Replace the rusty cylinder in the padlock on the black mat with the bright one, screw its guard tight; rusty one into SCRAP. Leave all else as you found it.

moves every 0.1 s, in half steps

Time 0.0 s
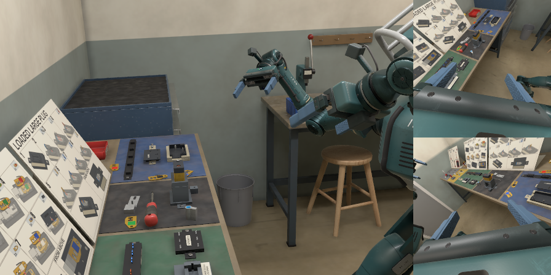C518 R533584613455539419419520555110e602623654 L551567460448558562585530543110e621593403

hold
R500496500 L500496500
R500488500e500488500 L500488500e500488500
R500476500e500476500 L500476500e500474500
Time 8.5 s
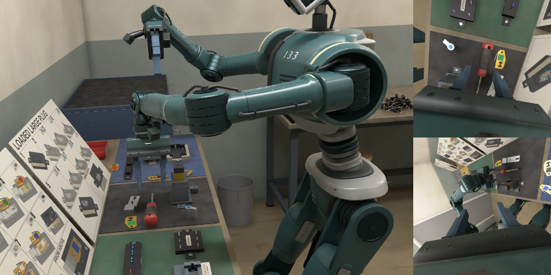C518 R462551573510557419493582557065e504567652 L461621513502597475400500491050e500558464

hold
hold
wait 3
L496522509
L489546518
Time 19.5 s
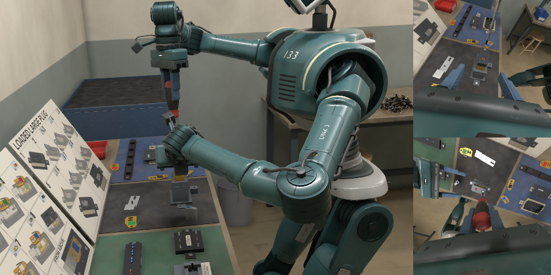C518 R474569542501600497438503578029e485538615 L479608520490557581599500512077e539584424

Re504472487
hold
hold
hold
R500500500500500500500
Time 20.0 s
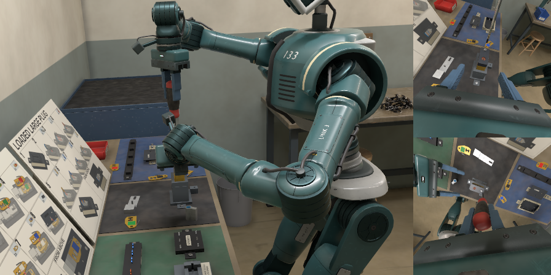C518 R475569542500600500436500577029e486534614 L479608520490557581599500512077e539584424

hold
hold
R502502500498540500500e508476511
R502502502496580503500
R502502502498598502500
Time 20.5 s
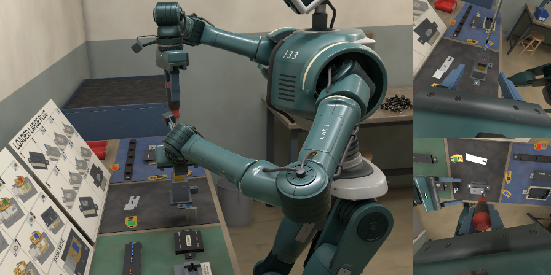C518 R475570542498600498469501595029e487531615 L479608520490558581599500512077e539584424

R502504498500598500500
R501504496502598500500
R501502496502598500500
R502502498500598500500e507476497
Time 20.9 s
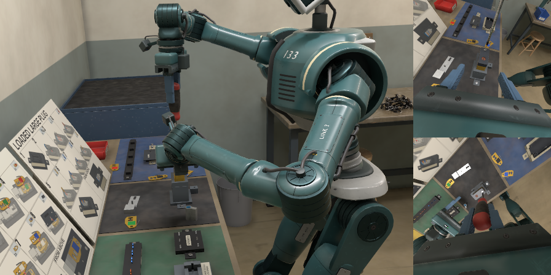C518 R475570541498600500532501595029e488528615 L479608520490557581599500512077e539584424

R502502498500594500500
R502502498500574500500
R502502498500548500500
R500500498500524500500
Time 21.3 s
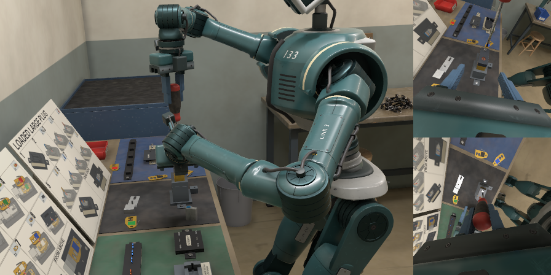C518 R475571541498600501576501565029e489524614 L479608520490557581599500512077e539584424

hold
hold
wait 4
R498506502
R498514502500502500500
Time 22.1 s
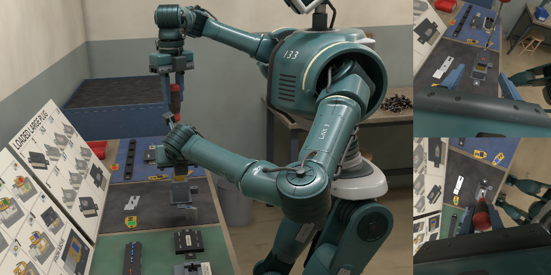C518 R475571541498600501578501562029e489524614 L479608520490557581599500512077e539584424

R500522502
R500522500500492500500
R500514500500452500500
R500510500500408500500
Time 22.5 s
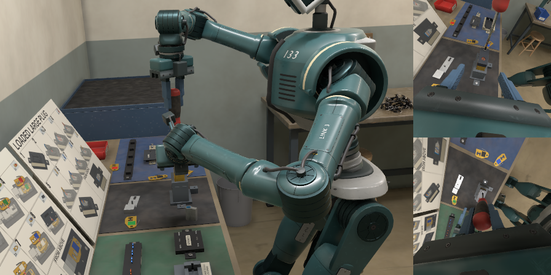C518 R475574541497600500569502572029e488526615 L479608520490557581599500512077e539584424

R500510500500386500500
R498510500500382500500
R498510502500380498500
R498508502500382498500
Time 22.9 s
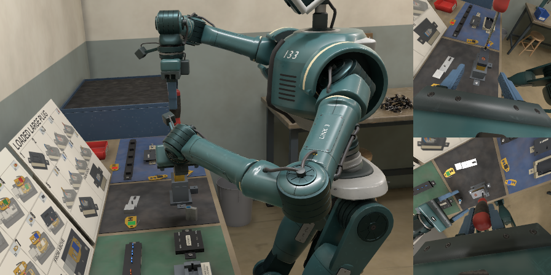C518 R475575541498600499491501600029e487531615 L479608520490557581599500512077e539584424

R500506502500382500500
R500506502500382500500e496516501
R500506502500382500500
R498506502500380500500
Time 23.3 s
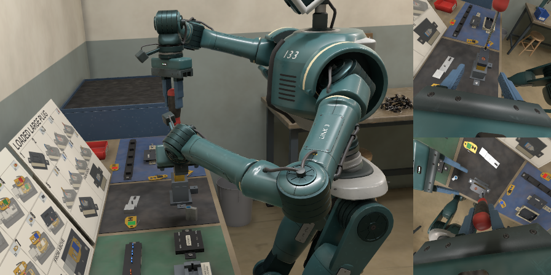C518 R475575541500600497419501559029e486535615 L479608520490557581599500512077e539584424

R498506502500380500500
R498506500502380500500e499500496
R498506500502380500500e501490496
R498506502502380500500
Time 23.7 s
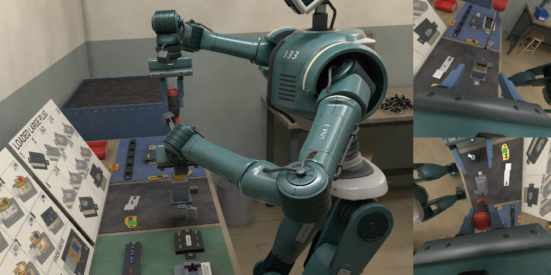C518 R475575541502600498403501476029e486535615 L479608520490557581599500512077e539584424

R500506502500380500500e501490496
R500506502500378500500
R500506502502378500500e499500492
R498506500502380500500e501492494
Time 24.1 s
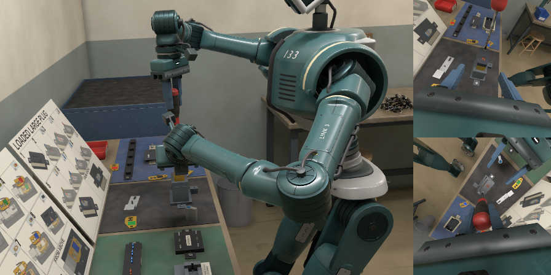C518 R475574541502600500447501415029e485535614 L479608520490558581599500512077e539584424

R498506500502382500500e501492496
R498506502500380500500
R498506502500380502500e502492498
R498506500500390502500e504486499
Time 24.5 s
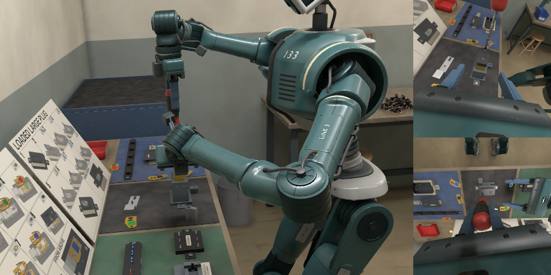C518 R475574541501600502541501409029e486533613 L479608520490558581599500512077e539584424

R498506500502430502500
hold
R498506502502494500500
R498506502
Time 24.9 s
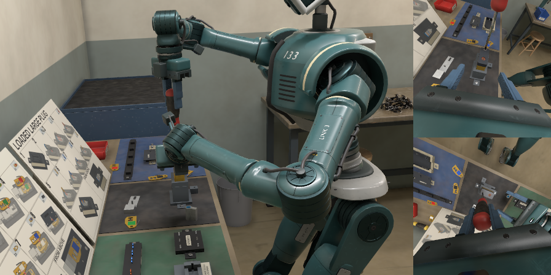C518 R475574541501600502567501426029e486533613 L479608520490557581599500512077e539584424

hold
hold
R500496500
R500488500502508502500
R502486500500548502500
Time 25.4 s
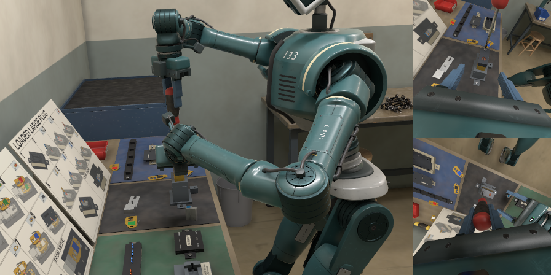C518 R475573541500600503562502422029e486532613 L479608520490558581599500512077e539584424

R502492500500592500500
R500498500500614500500
R498500500502618500500e507478505
R500500500502618500500
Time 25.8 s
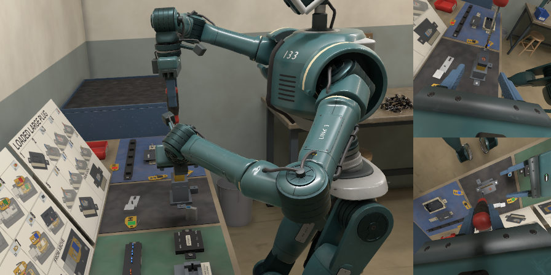C518 R475573541502600502485502401029e487529613 L479608520490558581599500512077e539584424

R502498500500618500500
R500500500500618502500
R500500502500620502500e512476508
R500500500500616500500
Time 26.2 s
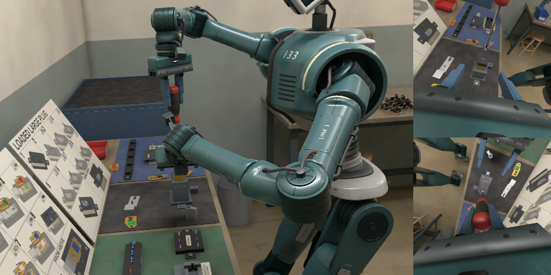C518 R475573541502600500415501448029e489524615 L479608520490558581599500512077e539584424

R500498500500618500500
R500500500502618500500
R502500500502618500500e513470502
R502500498500616500500
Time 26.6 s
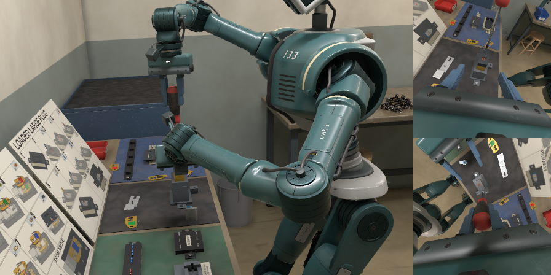C518 R475573541502600498402502520029e491519615 L479608520490557581599500512077e539584424

R500500500500618502500
R500500500502620500500
R500498500502618500500e519466492
R500500498502618500500
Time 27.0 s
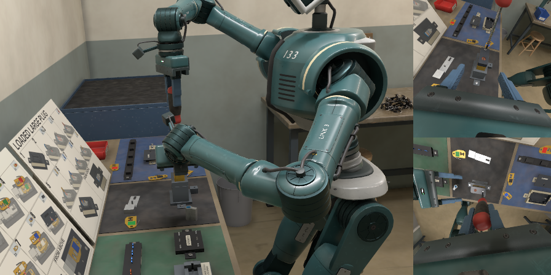C518 R475573541499600498463501593029e494513615 L479608520490558581599500512077e539584424

R500500500502618502500
R500500500500618502500
R500500500500618500500
R500500500502618500500e523464481
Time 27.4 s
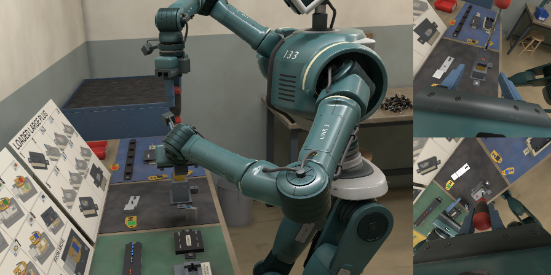C518 R475573541498600499537502593029e498506613 L479608520490557581599500512077e539584424

R500500500502610500500
R500508498500568500500
R500518500500518500500
R500516502500456500500
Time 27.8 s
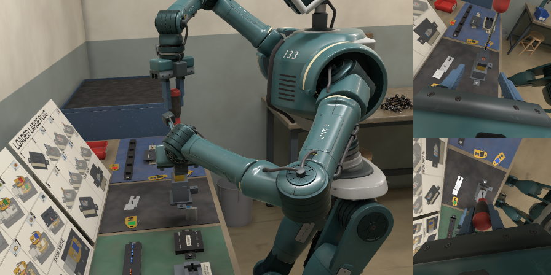C518 R475574541497600501577501563029e501502609 L479608520490558581599500512077e539584424

R500510500498408498500
R500510500498386498500
R500510500498380498500e479536518
R500510500498378498500e481534516
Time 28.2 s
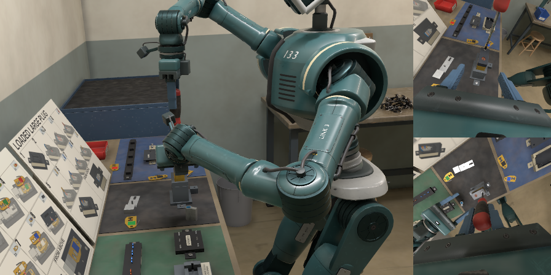C518 R475574541497600499514501599029e497508613 L479608520490558581599500512077e539584424

R500508500498380498500
R500508500498380498500
R500508502498378498500
R500508502498378498500e483534507
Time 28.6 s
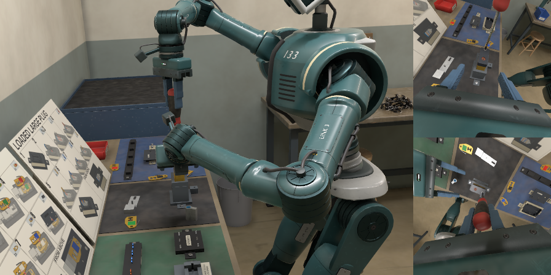C518 R475574541499600498426501567029e493515615 L479608520490558581599500512077e539584424

R500508502500380498500e485532505
R500508500500378498500e484534501
R500508502500378498500e486532501
R498508502500380498500e487528498
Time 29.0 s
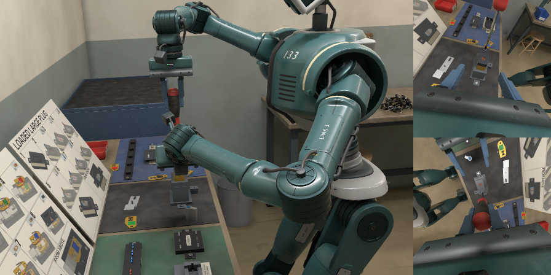C518 R475574541501600499401501486029e491521615 L479608520490558581599500512077e539584424

R500508502500382498500e487528496
R500508502500380498500e487528496
R500508502500380498500e489526494
R498508502500378498500e491524494
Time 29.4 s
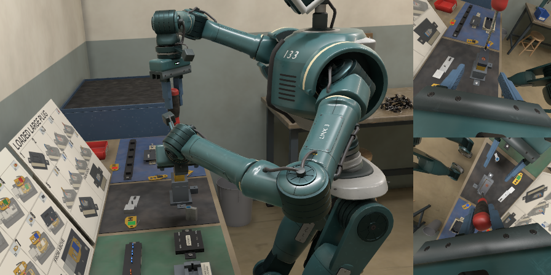C518 R475574541502600500446501416029e488526615 L479608520490558581599500512077e539584424

R498508500502380498500
R498508500502378500500
R500508502500380500500
R498508502500380500500e494518499
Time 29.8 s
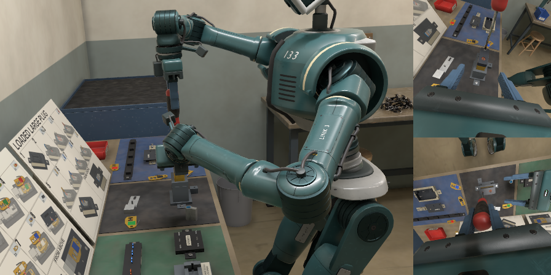C518 R475574541501600502530502405029e487530613 L479608520490557581599500512077e539584424

R498508502500388500500e496514499
R498508502500428500500
hold
hold
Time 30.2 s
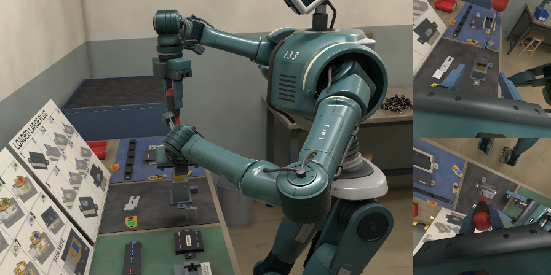C518 R475574541500600502566502425029e486532613 L479608520490558581599500512077e539584424

hold
R498496500502498500500
R498488500502506500500
R500486500500546500500
R502492500500592500500
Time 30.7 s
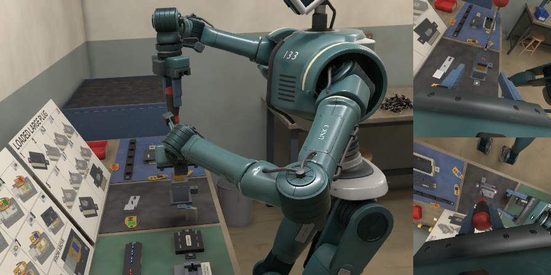C518 R475573541501600503556502417029e486530613 L479608520490557581599500512077e539584424

R500498502500614500500
R498500502502618500500e507480507
R500500500502618500500
R502500500500618500500
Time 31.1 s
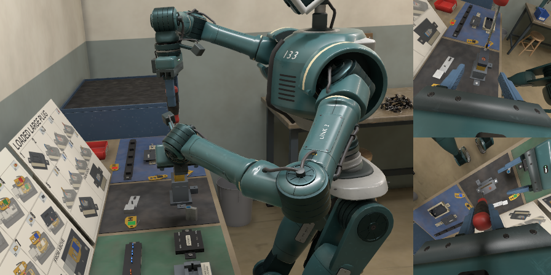C518 R475573541503600502485502401029e488527613 L479608520490558581599500512077e539584424

R500500500500616502500
R500500500500618502500e511474506
R500500500502618500500
R500498500500618500500
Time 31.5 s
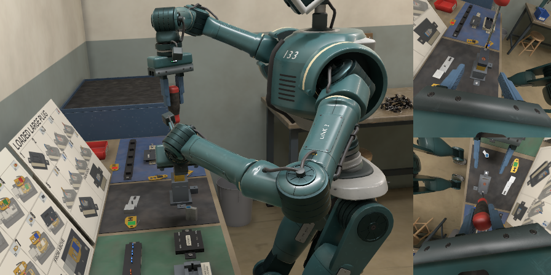C518 R475573541502600500415501447029e490522615 L479608520490558581599500512077e539584424

R500500500500620500500
R502500500502618500500e515470501
R500500500502618500500
R500498498502618502500
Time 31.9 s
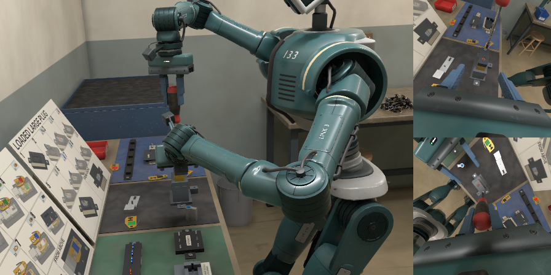C518 R475572541501600498409502541029e493516615 L479608520490557581599500512077e539584424

R500500500500618500500
R502500500500618500500e519468494
R500500500502618500500
R500500500502618500500
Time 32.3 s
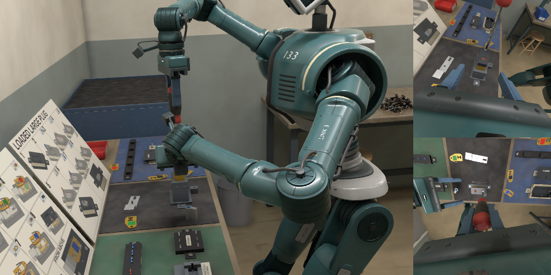C518 R475573541499600498463502593029e496510614 L479608520490558581599500512077e539584424

R500500500502616502500
R500500500502616502500
R500500500500618500500e525462481
R500502500500612500500
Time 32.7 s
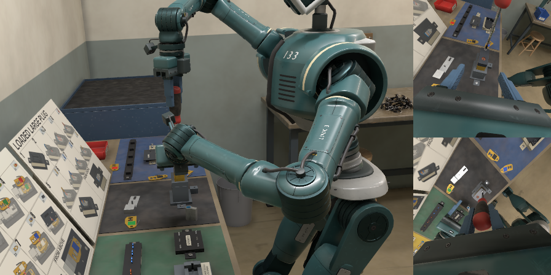C518 R475573541497600500556502583029e501503611 L479608520490557581599500512077e539584424

R500510500500568500500
R500518500500518500500
R498514500500456500500
R500510500500408500500
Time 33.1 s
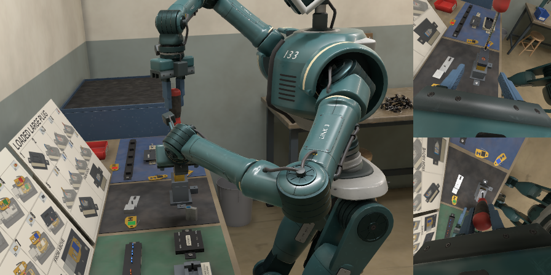C518 R475574541497600500570502572029e501502610 L479608520490558581599500512077e539584424

R500510500500384498500
R498508500498380498500
R498508502498382498500e479536518
R500508502498380498500e481534516
